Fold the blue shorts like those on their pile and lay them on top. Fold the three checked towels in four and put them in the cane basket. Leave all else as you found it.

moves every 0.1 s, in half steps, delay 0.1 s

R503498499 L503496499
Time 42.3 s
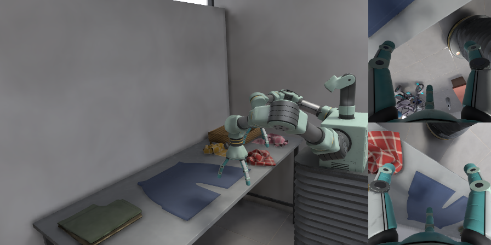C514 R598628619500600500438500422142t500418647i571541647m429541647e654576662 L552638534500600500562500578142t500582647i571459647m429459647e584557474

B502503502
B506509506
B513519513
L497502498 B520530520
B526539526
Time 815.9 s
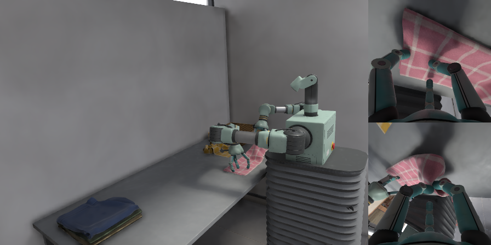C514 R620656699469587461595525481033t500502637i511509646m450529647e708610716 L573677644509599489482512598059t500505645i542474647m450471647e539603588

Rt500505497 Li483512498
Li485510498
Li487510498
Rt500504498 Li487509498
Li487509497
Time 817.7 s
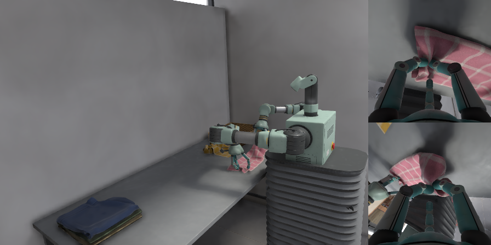C514 R620656699469587461595525481033t500502637i511509646m450529647e708610716 L574677644511599490482512598035t500506645i511495644m450471647e539604587

R497490493t500505497 L503480499
R497488493 L503476499502498501500
R497484493 L504470500503498502500
R495482492503500499500t500504498 L503468502
R494478491 L502464501503498502500
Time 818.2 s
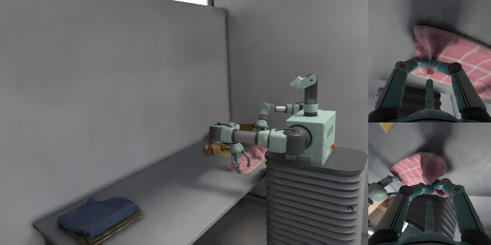C514 R620654698469587461595525481033t500502637i511510647m450529647e708609716 L574673645510599491481510598035t500507646i510495644m450471647e539601587

R493476489503498499500 L502460501503498502500
R491472487504498500500t500503499 L502454501503496502500
R491468487506496501500t500504498 L503450502505496503500
R489460488508496503500t500505496 L503446502505494503500
R486454489508494503500t500505495 L503440502505494503500
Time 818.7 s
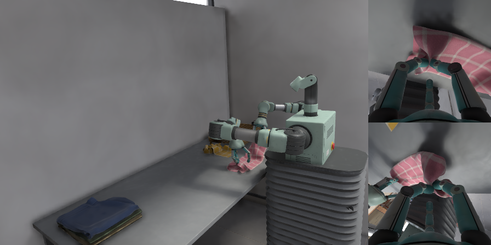C514 R618649697469588463595526483033t500502638i511510647m450529647e705607716 L574665646508600494479507598035t500507646i509495644m450471647e539595586

R484448488508494503500 L503438502505494503500
R483446489508494503500 L502436501505492503500
R483444489508494503500 L502436501505492503500
R481442488508494503500 L502434501505492503500
R479444489510492504500 L503436502505494503500
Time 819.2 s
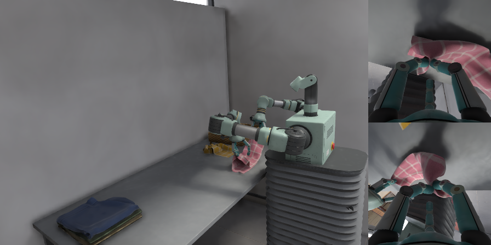C514 R615640695469589467595528488033t500501637i511510646m450529647e701603717 L575653647506600498474503597034t500508646i509495644m450471647e540587585

R478444491511494502500 L503436502505494503500
R479448492511492502500 L502440501503492502500
R478452493511490505500 L502440501504490500500
R477454495512488507500t500505497 L502440501506486499500
R473454497514484508500 L502438501507482500500
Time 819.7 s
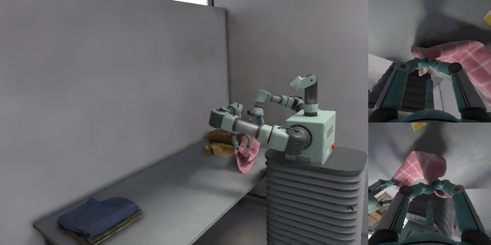C514 R610630694469591471595531496033t500502637i511510646m450529647e694598718 L575641648504600501469500595034t500508646i508495644m450471647e541580583

R470454503515484510500 L499436502508480498500
R466454505515482510500t500505498 L499434502508480498500
R464454508515482510500t500504498 L496434502507480497500
R461454509515482510500 L496436502507480497500
R458456511517482511500t500503499 L498438503507480497500
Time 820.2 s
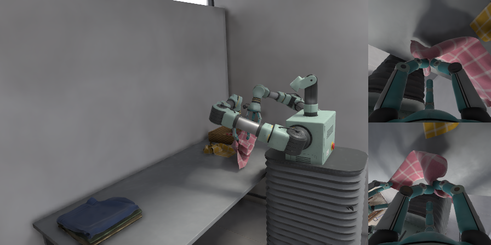C514 R604621696466591476593537510034t500502637i511510647m450529647e688592717 L575629649505600507456496590034t500508646i507494643m450471647e542574581

R457460513517482511500t500504498 L498440503507480497500
R454464514516482508500t500505496 L498446503507480497500
R454466514516484508500t500505495 L496450502507480497500
R454470514515484510500 L496458502507480497500
R452474512517484511500 L496466502507480497500
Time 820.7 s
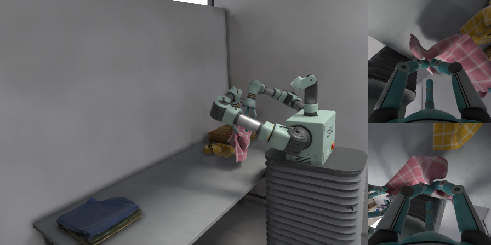C514 R595614699463591482588540525033t500502637i510510647m450529647e680587716 L574618650506599512444493583034t500509646i506494643m450471647e543569579

R452482512517482511500 L497474505508480495500
R451486510517482511500 L497482505508480495500
R451490510519482512500 L494488506508480495500
R450490509520482510500 L494492506506480494500
R448492508521484511500 L494492506506480494500
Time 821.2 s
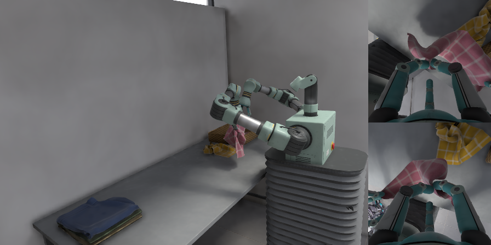C514 R585611702459590488581543541033t500502637i510510646m450529647e673585715 L573614652507598518433491574034t500509646i505494643m450471647e543569577

R446490507521484511500 L494492506506478494500
R445492505520484513500t500505497 L493492507506478494500
R445492505519482512500 L492494509507478493500
R443494504520482510500 L492494509507480493500
R442494506520482510500t500505498 L491496511507480493500
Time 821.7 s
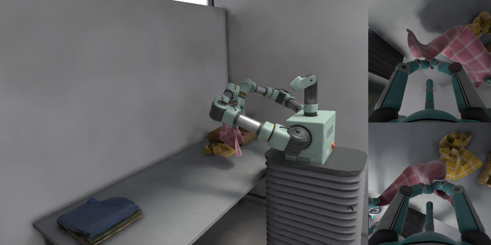C514 R573610704453588495572542556033t500502637i510510646m450529647e665584713 L572613654508597523422492562033t500509647i505494642m450471647e542571577

R440494505521484511500t500504498 L491494511506480494500
R439494504520484513500 L491494511506478494500
R437494503520484513500t500503499 L491494511508478495500
R436496505520484510500t500504498 L489496510508480495500
R437496503520484510500t500505496 L488496511506480494500
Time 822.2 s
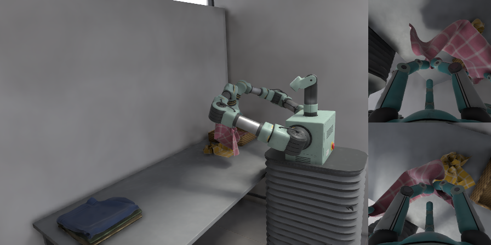C514 R561609706447585501561538569033t500502638i510511647m450529647e657584711 L570612657508596528414493550033t500509647i504494642m450471647e541572576

R439496504520484510500t500505495 L488496511506482494500
R441496503517484511500 L490496513506482494500
R447496502515486510500 L491496511506484494500
R451496503514488508500 L492496509505484496500
R455496500514490508500 L493496507505486496500
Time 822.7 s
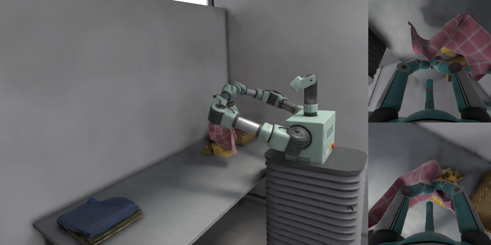C514 R548609707441581505551533580033t500501637i510510646m450529647e649584708 L567612660508594533408494538033t500509647i504494642m450471647e540574576

R460496501512490507500 L493496507504488498500
R462498500512490507500 L494498506504490498500
R468498501510492506500 L494498506502490497500
R472498499508494505500 L497498505502492497500
R477496500507496504500t500505497 L498498503502492497500
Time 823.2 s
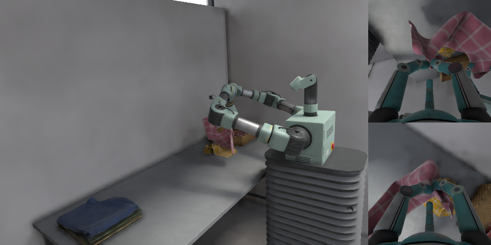C514 R540609708437578507544528585033t500502637i510510646m450529647e644585705 L565612662507593536405496531033t500509647i504494642m450471647e540575577

R482496498505496503500 L499498502
R489496498
Rt500505498
Rt500504498
L501496498
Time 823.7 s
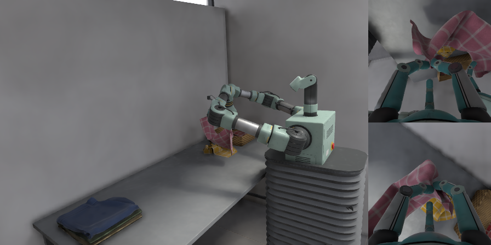C514 R537609708436576507542527587034t500502637i510511647m450529647e642585704 L565612663507593537404497528033t500509647i504494642m450471647e540576577

Rt500503499
Rt500504498
Rt500505496
Rt500505495 L501498498
hold
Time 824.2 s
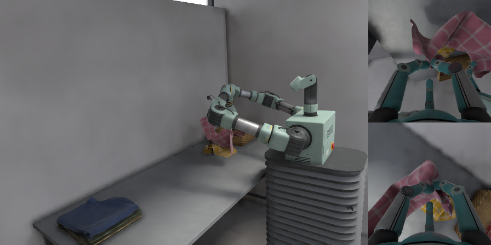C514 R537609708436576507542527587033t500502637i510511647m450529647e642585704 L565612663507593537404497528033t500509647i504494642m450471647e540575577

hold
hold
hold
hold
hold
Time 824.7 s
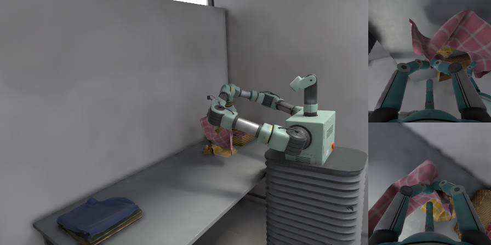C514 R537609708436576507542527587033t500501637i510510646m450529647e642585704 L565612663507593537404497528033t500509647i504494642m450471647e540576577

hold
hold
Rt500505497
hold
hold
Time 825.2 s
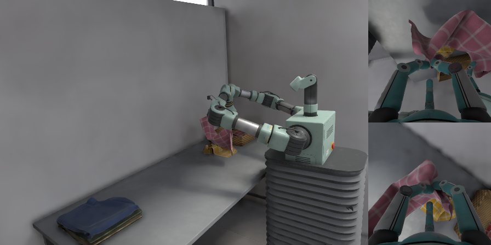C514 R537609708436576507542527587033t500502637i510510646m450529647e642585704 L565612663507593537404497528033t500509647i504494642m450471647e540576577

Rt500505498
Rt500504498
R499498497 L502498497500498500500
R498498496503498499500t500503499 L506498494
R495500497t500504498 L509498494
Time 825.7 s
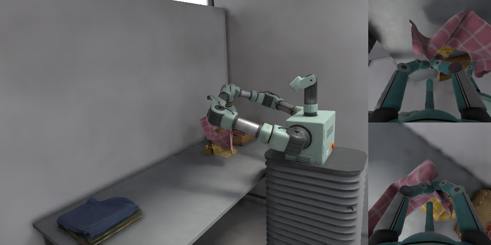C514 R537609708436576507542527587033t500502638i510511647m450529647e642585704 L565612663507593537404497527033t500509647i504494642m450471647e540576577

R494502499504498500500t500505496 L513498491497496501500
R492504497504498500500t500505495 L514500492496496500500
R489506498504498500500 L518500490496494500500
R488506497504498500500 L520502491496494500500
R486508496506498501500 L522502488496494500500
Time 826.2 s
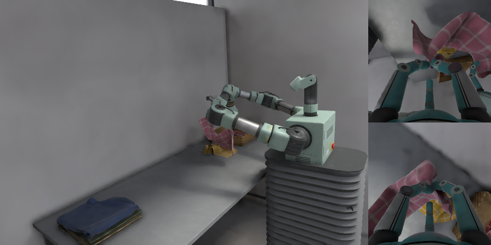C514 R535610709436576509540524588033t500501637i510510646m450529647e640586703 L568612661506594535403497525033t500509647i504494642m450471647e540575577

R484510495509498501500 L525504487493494500500
R483512497509498501500 L526506485491492499500
R483514497509496501500 L527508486491492499500
R480516497509496501500 L527508486491490499500
R480518494509496501500 L528510485491490499500
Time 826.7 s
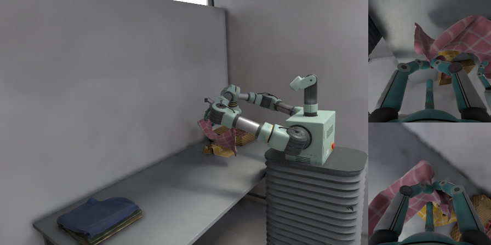C514 R531613708435575511538519590033t500501637i510510646m450529647e637587702 L572614659505595530402499519033t500509647i504494642m450471647e542573579

R478520493511496502500t500505497 L529512483491490499500
R480522494513496501500 L529514483489488498500
R478526493513494501500 L528516482489488498500
R479528492513494501500t500505498 L528516482489488498500
R480530490513494501500t500504498 L525518483489488498500
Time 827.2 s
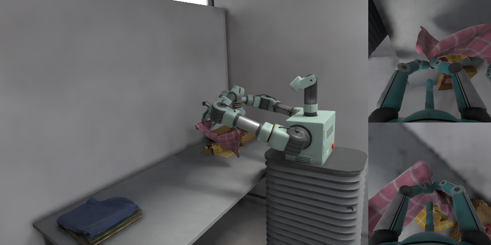C514 R526618708434574515535512593033t500502637i510511647m450529647e634590700 L578617656504597524401501511033t500509647i504494642m450471647e543573581

R483530489513496501500 L524520484489488498500
R484530488512496500500t500503499 L521522485488488500500
R484534488512496500500t500504498 L520524487488490500500e504516519
R485538486510496499500t500505496 L518526486489492498500
R487542487510496499500t500505495 L516530486492492497500
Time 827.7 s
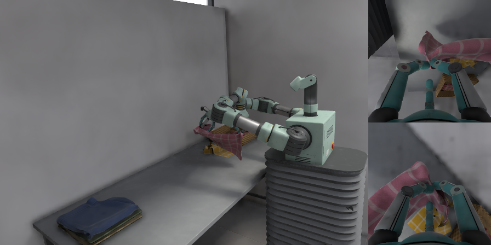C514 R522625706434572519532504595033t500502638i510511647m450529647e631593699 L582622653503599516400502504033t500509647i504494642m450471647e544575585

R488544485511496497500 L515534483492494497500
R488546485511496497500 L512536484491494499500
R489548484509496496500 L512538484491494499500
R488544485509496496500 L510536487491494499500
R486538484509496496500 L506530490492494497500
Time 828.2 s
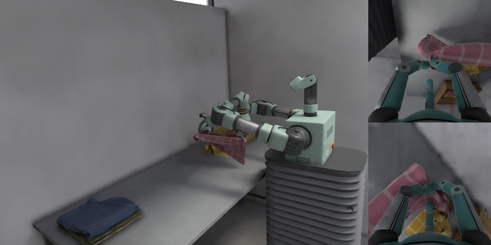C514 R520635703435572522530497595033t500502636i510510647m450529647e628598698 L584630650503599511400504499033t500509647i503495642m450471647e543579586

R486532482508498498500 L502524489494496499500
R485526479506498499500 L495520485
R483520475 L490518482
R480518476503498499500t500504498 L486514477498500499500
R478516472 L482512472
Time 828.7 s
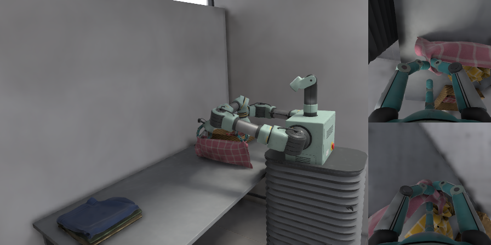C514 R516641700435572524528493596034t500503635i510510646m450529647e624600695 L583635648504600508400504497033t500509647i503495642m450471647e542582585

R476516471503498499500t500504499 L478510467
R476514471t500503499 L475508465
R475512468 L475508465
R477512469503498499500t500502500 L476510464
R477512469t500503499 L476512466498500499500
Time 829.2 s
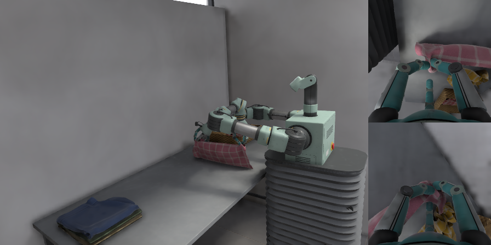C514 R511644694435572524527492596034t500503636i510510647m450529647e619602689 L578637641505600507400505497033t500509647i503495642m450471647e538584578

R479514473t500504497 L478512467
R478516475t500504496 L479512470
R482518477 L481514469
R482518477501500503500 L480516471
R483520478 L480518471
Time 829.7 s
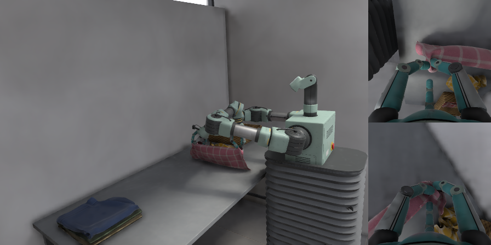C514 R506648689435572524526491596034t500503635i510510646m450529647e614604684 L573640635505600507400505497033t500509647i503495642m450471647e534586572

R482520477 L482518472
R482520479 L482518472
R482520479 L482520472
R484520480 L482520472
R486520482502500501500t500504498 L483520475
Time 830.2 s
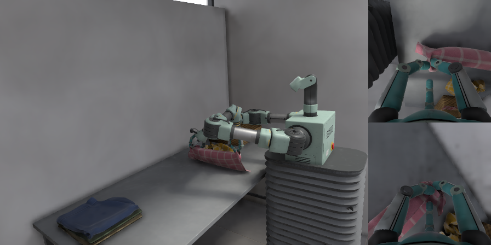C514 R502653685435572524526491596034t500503635i510510646m450529647e611608679 L569644630505600507400505497033t500510647i503495641m450471647e532589565

R487518483 L484520476
R489516484501500503500 L484522476
R489516484t500503499 L486524477
R491516485 L486524477
R492514486 L488524478
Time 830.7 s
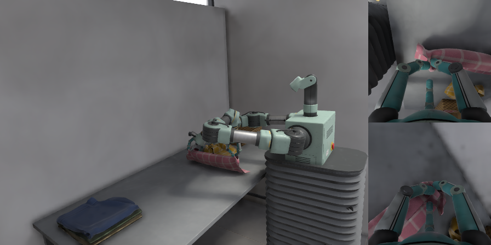C514 R499657682434571525527491596034t500504635i510510647m450529647e608610675 L565649625505600507400505497033t500510647i503495641m450471647e530593559

R494512487t500502500 L488522478
R494512487 L488524481
R496510488t500503499 L490522482
R496510491t500504497 L491522485
R496508491t500504496 L492520486
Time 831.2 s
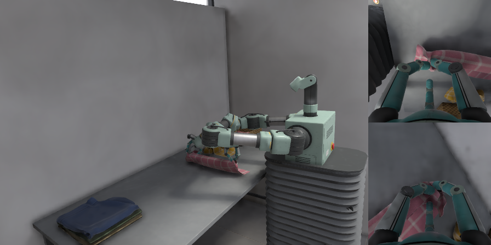C514 R497660679434571525526491596034t500503636i510510647m450529647e606612672 L562655621505600507400505497033t500510647i503495641m450471647e529596555

R497508493 L494520487
R499506494 L496518488
R500504493 L495516490
R501504494 L496514491
R500502496 L497512493
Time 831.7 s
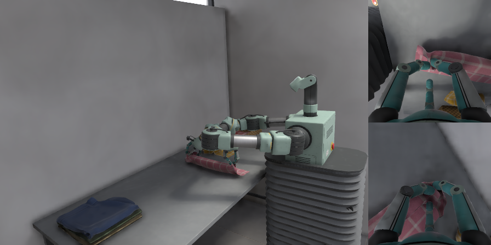C514 R495662678434571525526491596034t500503635i510510646m450529647e605614669 L560659619505600507400505497033t500510647i503495641m450471647e528598552

R502502497 L500510493
Rt500504498 L499508494
R504500498 L499506494
L500504496
hold
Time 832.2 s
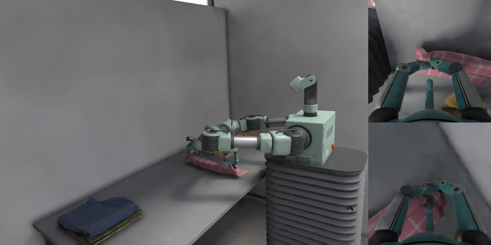C514 R495662677434571525527491596034t500504635i510510646m450529647e605614669 L560661618505600507400505497033t500510647i503495641m450471647e528600550

Rt500503499
hold
Rt500502500
hold
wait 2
Rt500504497
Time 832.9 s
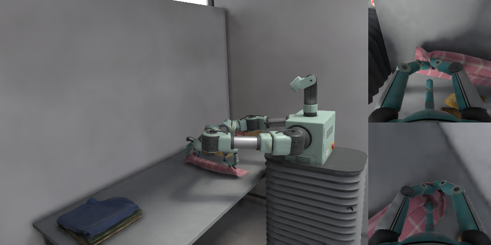C514 R495663677434571525527491596034t500504635i510510646m450529647e605614669 L560661618505600507400505497033t500510647i503495641m450471647e528600550

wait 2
R506494501t500504497 L505496503
R507490504 L507492504
R512484507502500501500 L509486508501500498500
R515480510 L513482510
R518476513503500499500 L515478514
R521472515 L518476516501500498500
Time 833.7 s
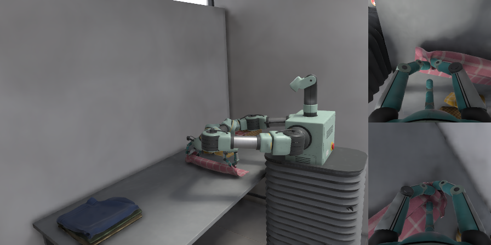C514 R496661678434571525527491596034t500504635i510510646m450529647e606612671 L561659619506600507400506497033t500510647i503495641m450471647e528599552

R523474519503502499500t500503498 L519476519
R525476520 L521478520
R523482519503502499500t500503499 L521484523501500498500
R524488522 L521488523
R524494522504502498500 L523494524503500499500
